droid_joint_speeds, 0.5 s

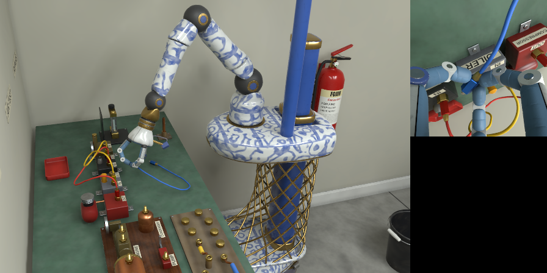R joints -2 34 19 117 2 0 -35, 551 201 903, 42 30 -86, 55 67 50, 11, tips 0 -19 132, 7 5 132, -11 7 130. Torso joints 558. Base. Camera 600 1526 1750, -21 -85 -48, -97 22 2

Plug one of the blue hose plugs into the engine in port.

[0.39, 0.03, 0.34, 0.20, 0.13, -0.49, 0.29, 1.00, 0.000, 0.000, 0.000, 0.000, 0.000, 0.000, 0.000, 0.000, 0.000, 0.000, 0.000, 0.000, 0.000]
